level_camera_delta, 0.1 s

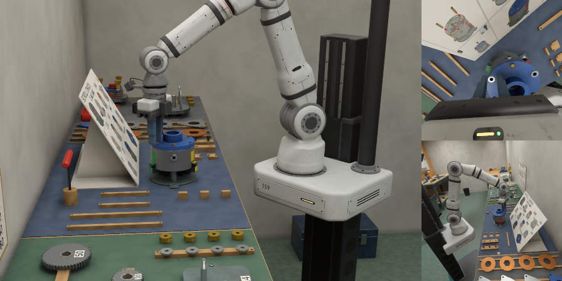R -152 483 1583, 0 100 -1, 45 1 89, 22. Base. Camera 611, 0 29 96, 100 -1 0

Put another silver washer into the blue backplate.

R500496500500500500508 B500500500
